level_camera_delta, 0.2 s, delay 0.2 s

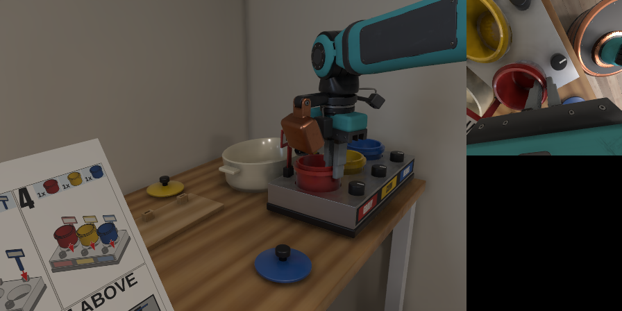R 191 267 687, 0 100 0, 49 0 -87, 12. Camera 380, -1 31 95, 100 4 0

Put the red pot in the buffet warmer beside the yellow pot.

R500521500500500500488
